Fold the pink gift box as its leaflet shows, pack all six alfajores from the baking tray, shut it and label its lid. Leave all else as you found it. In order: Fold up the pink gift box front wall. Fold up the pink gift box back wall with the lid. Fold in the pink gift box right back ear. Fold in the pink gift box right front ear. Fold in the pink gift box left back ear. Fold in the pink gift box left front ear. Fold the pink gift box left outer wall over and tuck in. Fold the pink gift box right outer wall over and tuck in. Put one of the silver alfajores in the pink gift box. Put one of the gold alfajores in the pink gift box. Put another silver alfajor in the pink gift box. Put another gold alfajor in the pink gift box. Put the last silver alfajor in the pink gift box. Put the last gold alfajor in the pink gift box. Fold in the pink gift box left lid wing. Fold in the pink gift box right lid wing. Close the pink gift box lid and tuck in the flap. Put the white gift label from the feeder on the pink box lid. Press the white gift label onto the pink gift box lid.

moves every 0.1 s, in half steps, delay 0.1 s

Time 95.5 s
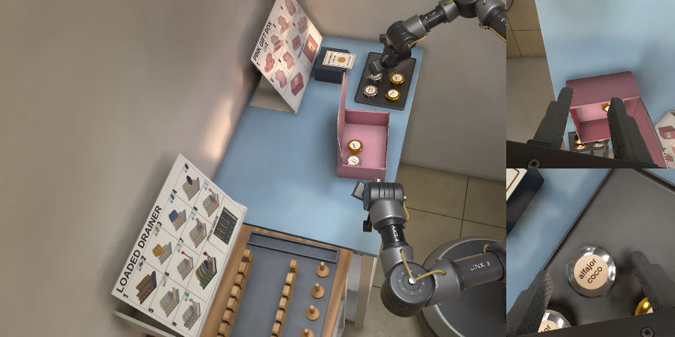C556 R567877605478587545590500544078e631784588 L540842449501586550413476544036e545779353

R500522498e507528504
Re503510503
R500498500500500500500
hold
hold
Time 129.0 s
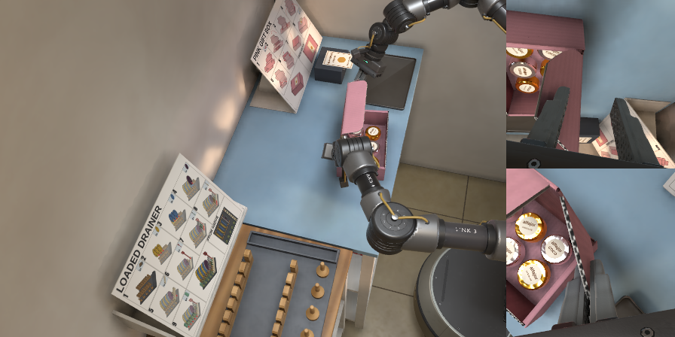C556 R543846558453585479450494587002e634770588 L521840488494583555404480519042e541779390

R513502458491592504500 L529502526501500502500
R509504455492588508500 L524504527502500507500
R507506456492580515500 L524504527504500509500
R509512465494562523500 L524508520506500516500
R511516472499542531500 L528510513507500522500
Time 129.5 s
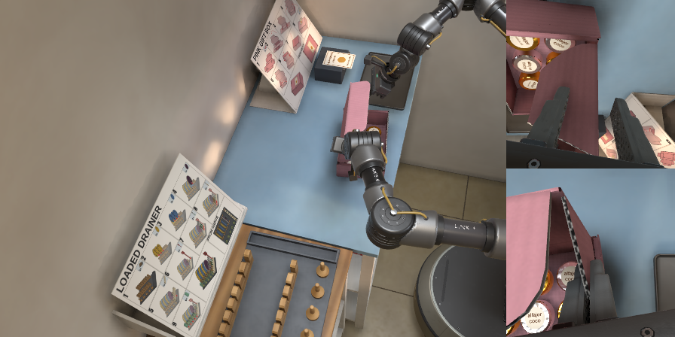C556 R546847549440579513523501597002e626771584 L527841494488582556406473519042e541780394

R517522482502520533500e490528500 L532514506505504528500
R519524488506504534500 L532514502503510530500
R520528493508496535500 L531516501503512530500
R516526494509494531500 L524516502501512527500e500504500
R512524493506494524500 L518516500499512522500e500498506
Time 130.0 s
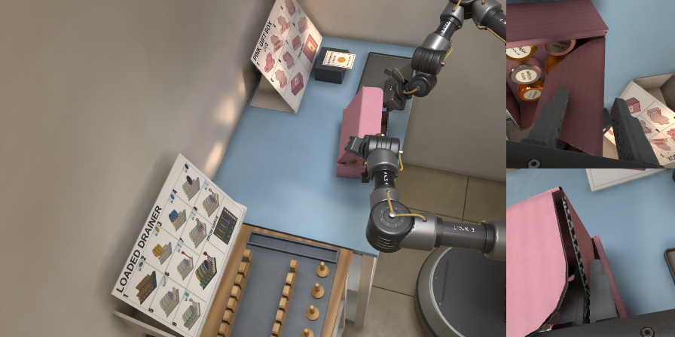C556 R550852547420556521530506595002e631784588 L534845494473576559417451525042e541782393

R510520494506494518500e573594531 L512510501498512518500
R509516496507492514500e569594519 L510508500497510514500
R508516500507490512500e561596511 L511510499497510514500
R507518504509490515500e552598499 L511510499494512515500
R506516508511492513500e537584493 L498506493492510508536
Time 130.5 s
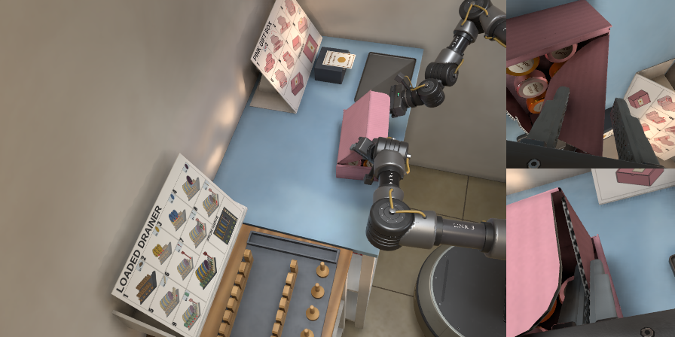C556 R552855547413544520525504597002e644803593 L537847494469574560426442534042e541782394

R504512507508494508500 L462490478482502481500
L446474468476494457500
L479466476474490446500
L525470492476488447500
L549472502476486449500
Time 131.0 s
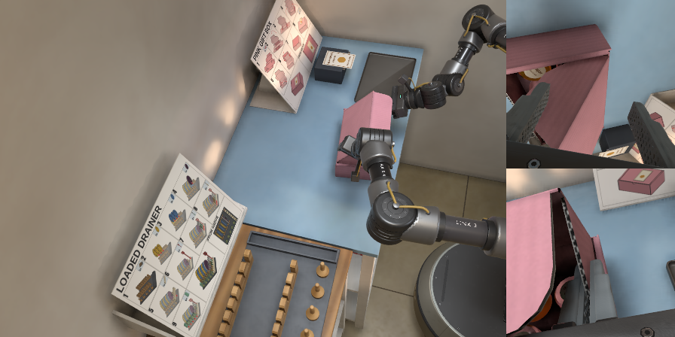C556 R553856548410539520522502597002e649814592 L532843489490588546414469541078e542775395

L550474504476486449500
L546474507478488449500
L542476515479488451500e530472571
L540482537481490460500e541472591
L537490557485494469500e551474599
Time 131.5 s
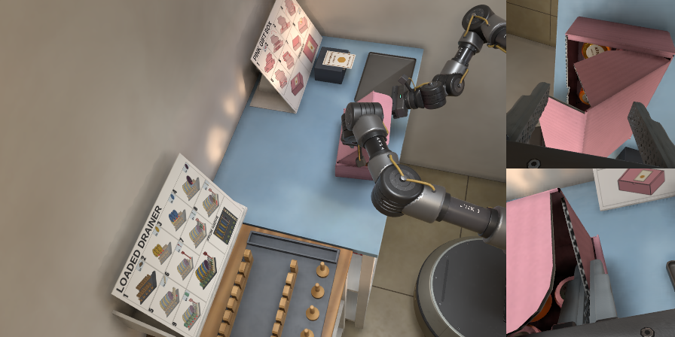C556 R553856548410539520522502597002e649814592 L545836493529591529407519531078e549768415

L529498565e549490591
L516502553e538496563
R499504498 L505504528
L500502508
L498500500500498500500
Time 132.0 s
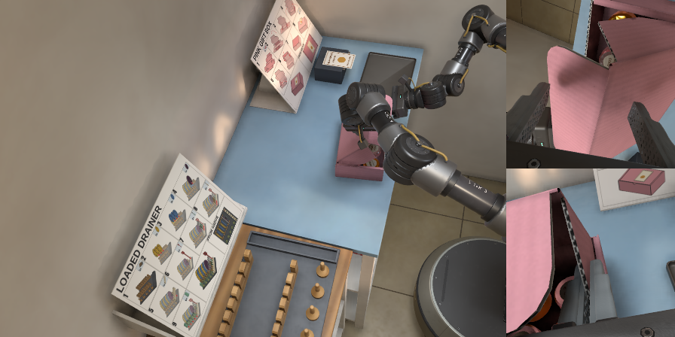C556 R553856548410539520522501598002e649814592 L549836504535590526408527529078e557766430

hold
hold
L498510500
R499504498500498500524 L494522499501502502500
L494522500
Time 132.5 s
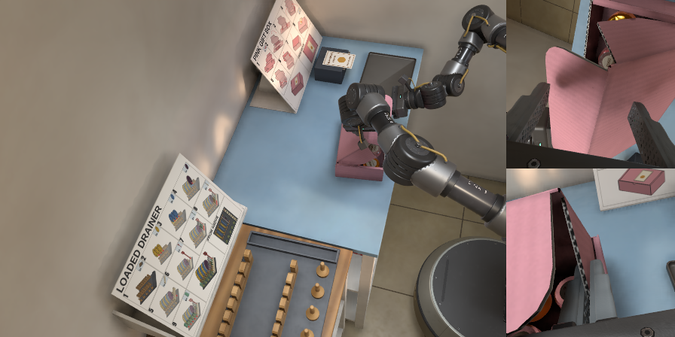C556 R553856548410539520522501598003e649814592 L548838504534590527408526529078e557768430

hold
L500502500500500502500
R502500499
R535498492498494501500
R578494484494486500500
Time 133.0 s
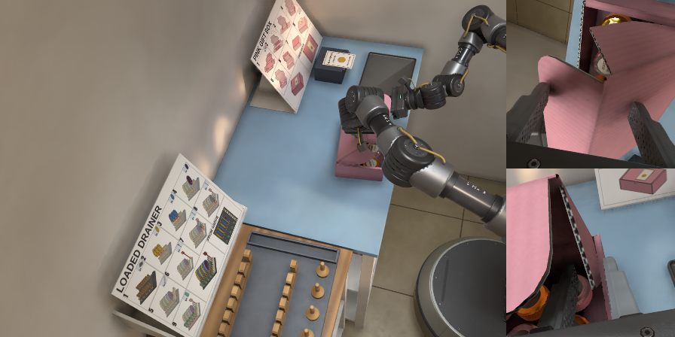C556 R555857547409539518520502598026e651814592 L548839504533590526408525529078e556768430

R586492511494486500500 L504506499501498502500
R562492550498492501504 L508512500502496509500
R536494587493498502500 L513522499504494516500
R525498605483502502500 L516530500506492524493
R513502606466506504500 L516534500508486535500
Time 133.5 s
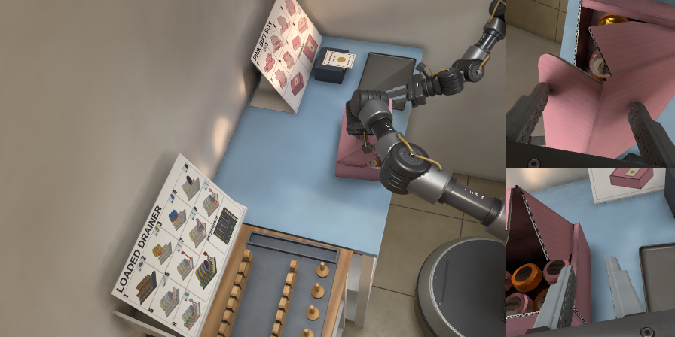C556 R569855558408538510514508599030e670806597 L549842504525592529405517527078e554770426

R499506597451508506500 L514536501511482546484
R485510583443510506500 L507530506513482549500
R478514571439512505500 L498522508512484544488
R474514564436512507500 L490516508510484542500
R472514561438512507500e481502501 L486516505508484541490e517492529
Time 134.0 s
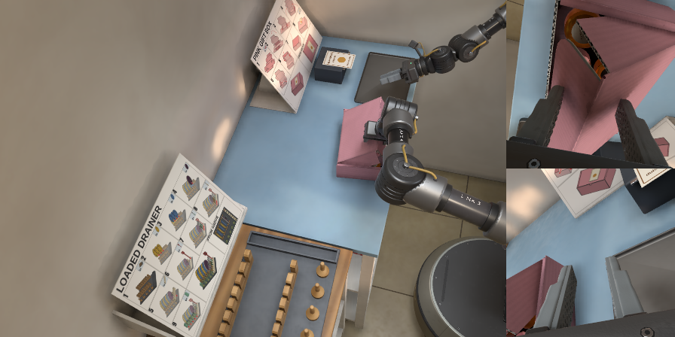C556 R566858582407536499521556580030e682799598 L551849505480590539404474511052e551772421

R474514562438512507500 L487516503510482544491
R474512564438512507500 L489516503509482546500
R476516564438512507500 L496520501508486541500
R474514562440510508500 L504524501507490531500
R474514562438512507500 L509530498505492520500
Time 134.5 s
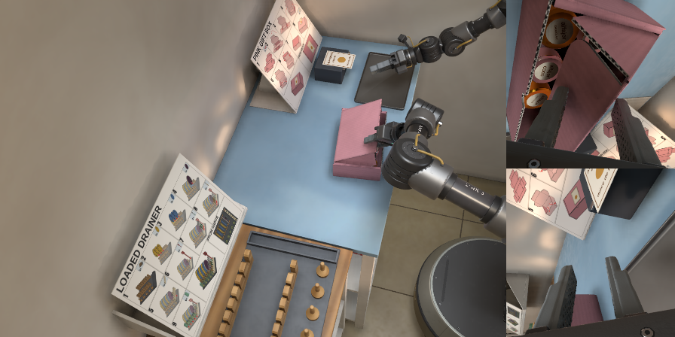C556 R559861598404528490522590537030e675803598 L550853506446574540419442496044e557773433

R473512559438512507500 L511534499503494511500
R476512554445510507500 L509528498
R483510545455508505500 L504514499500498502500
R489506528472506503500 L500504500
R495502511
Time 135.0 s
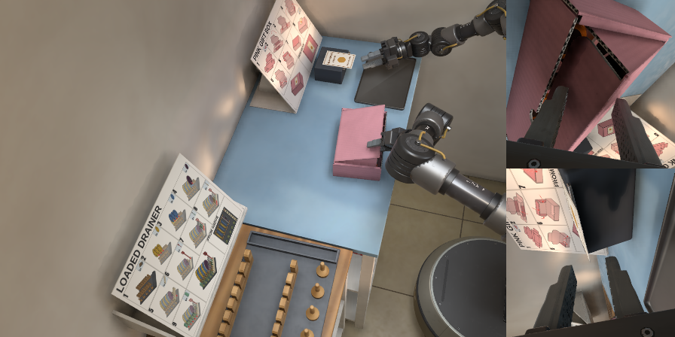C556 R553864610403519487520598494030e667812596 L552858505440570539422437493044e560777438

hold
R500500500500502500500
hold
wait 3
R500500502
R499500504
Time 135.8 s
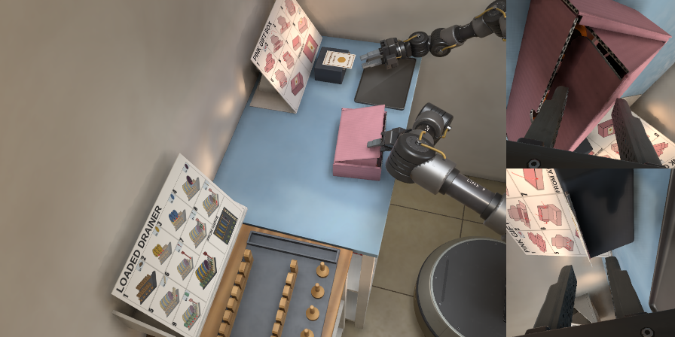C556 R553864610402518488519598493030e667812596 L552858505440570539422438493044e560777438

hold
hold
L505504497495508480516
L512506495489514460500e457492440
L514504495488518450500e455494433
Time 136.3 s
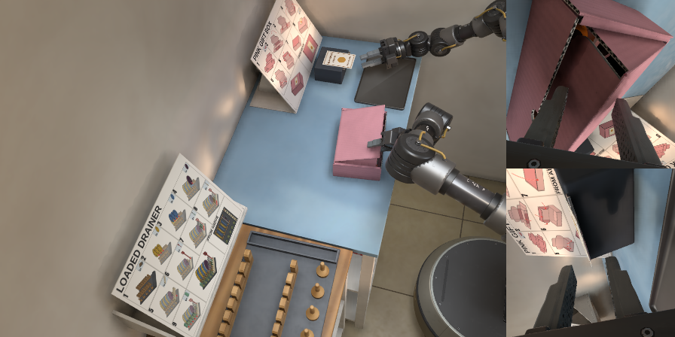C556 R553864611402518488519598493030e666812596 L552858505444573539419441496044e559777436

L514504495490520448516
L516506496490520450500
L514512495491518452500
L511518497492516459500
L505520495492512465500
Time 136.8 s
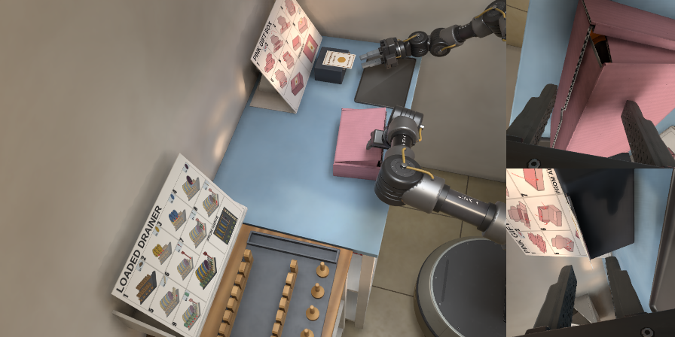C556 R553864611402519488519598493030e666812596 L556860504490592537402484515064e549780421

L503518497494508476500
L500518498498506485500
L500514498
L500512500500498498460
L496502501502492500460
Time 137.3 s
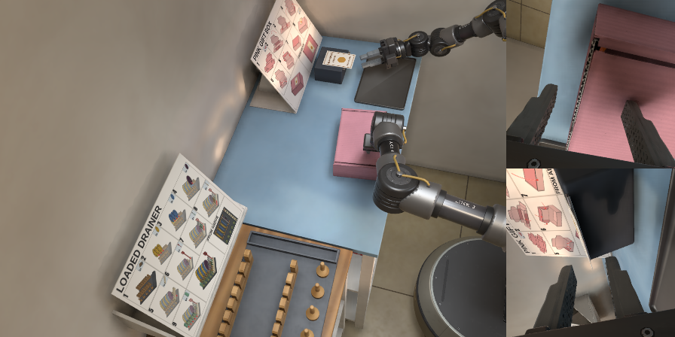C556 R553864611402519488519598493030e666812596 L557864504507594535402499521064e549784420

L493494504508484500460
L488486505515476500460
L488482507518470500460
L486480507518466500473e488506472
L485480509518466500500e490508475
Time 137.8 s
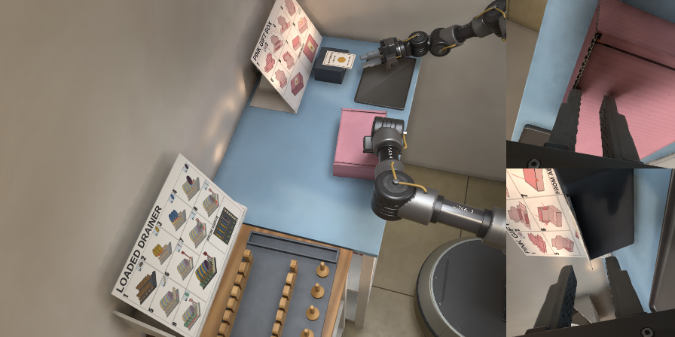C556 R553864611402519488519598493030e666812596 L554862505500590543400498505013e547786416

L482480508520468501500e488508474
L480480505518468500500
L463478499518470500500
L446474495516474500500
L422476481510484500500
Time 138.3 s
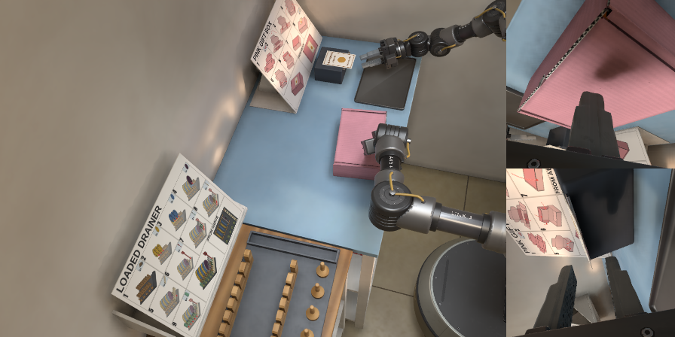C556 R553864611402518488519598493030e666812596 L547856506484581556403499474000e544788407

L410478473
L408480471
L426484475500500500500
L456490487e497486487
L484496496e500492494
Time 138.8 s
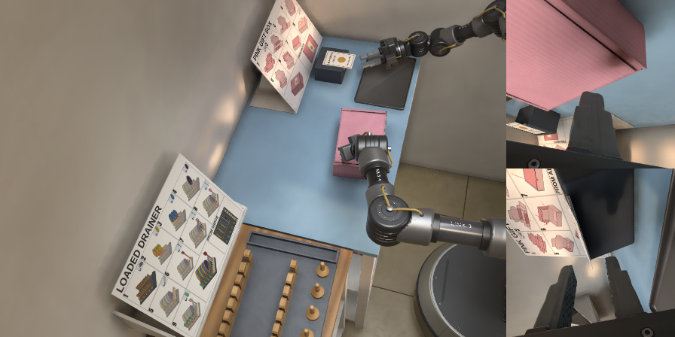C556 R553864611402519488519598493030e666812596 L529852500482580557405500469000e542787399

hold
hold
hold
hold
hold
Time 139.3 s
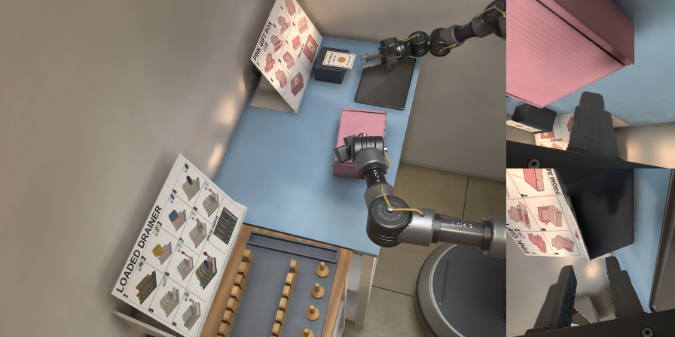C556 R553864611402519488519598493030e666812595 L527851500481580558405500469000e542786399

L501498502
hold
hold
hold
R473502508
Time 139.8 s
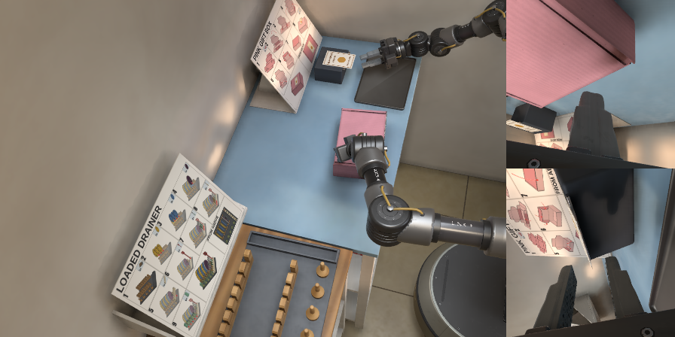C556 R553864611402519488519598493030e666812595 L527851500481580557405500469000e542786399

R449504516
R445504515
R462502511
R482500506
hold
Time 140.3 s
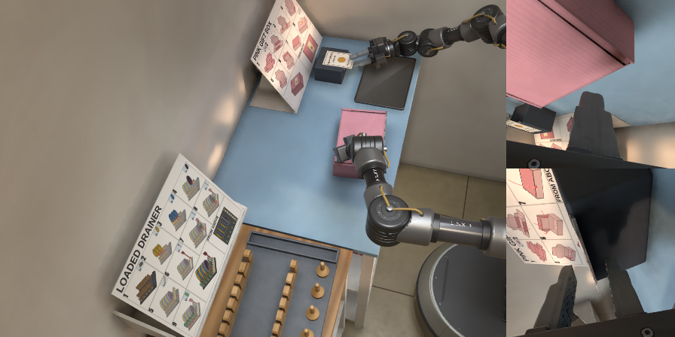C556 R543865614402519488519598493030e657816593 L526851500481580557405500469000e542786399

hold
R500498500500500498470
R500500500
R500500500500500500500
R500500498
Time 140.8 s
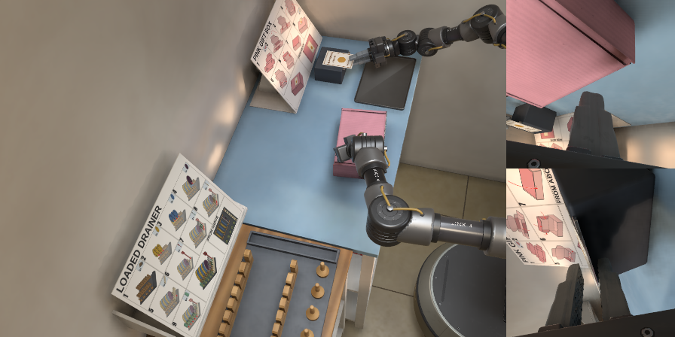C556 R543865614403519488520598494009e657816593 L527851500481580557405500469000e542786399

hold
hold
hold
hold
R500492498
R501470496
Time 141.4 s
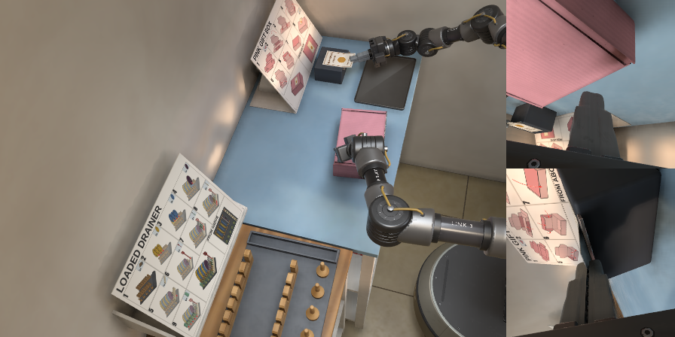C556 R543864614402518489518598494000e657815593 L527851500481580558405500469000e542786399

R503442480
R505430456500498500500
R506448425500496500500e535456515
R508480403500494500500e527476509
R508500393e517492504
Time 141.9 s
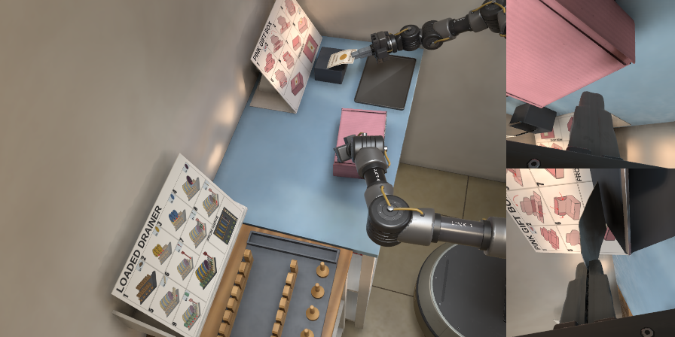C556 R544852603403519487520598494000e665806597 L527851500481580558405500469000e542786399

R507502388501496502500e510500500
R508502386501496502500e504504499
R508502385500494502500e500510498
R508502386500494502500e492510498
R509502391501494502500
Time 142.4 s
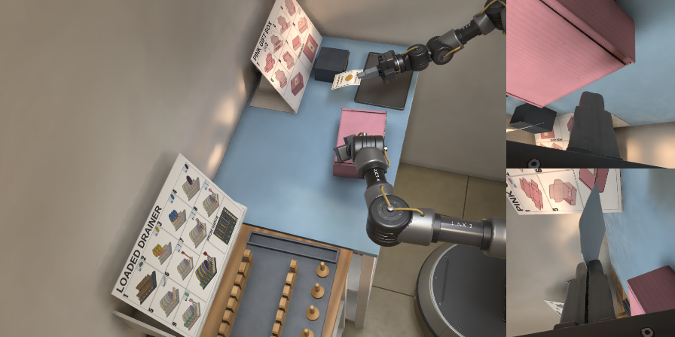C556 R547852574403517484518598495000e666807597 L527851500481580557405500469000e542786399

R506500392
R507502388500496502500
R508502386500496502500
R509502389500494502500
R507502388501494502500e459536483
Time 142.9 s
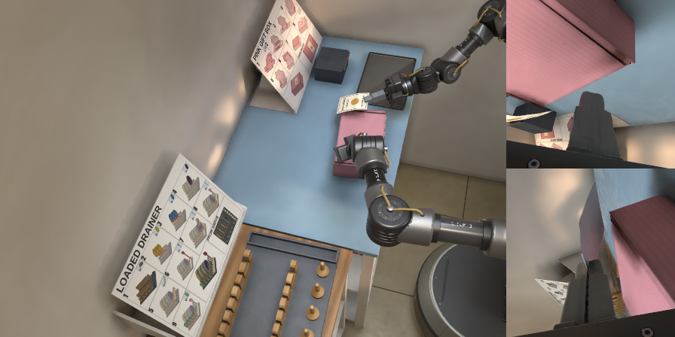C556 R549853549403516481517598496000e661812595 L527851500481580557405500469000e542786399

R508502395501496502500e452540478
R506502409500496502500e456540477
R506502427e465538477
R502500459
R502500484
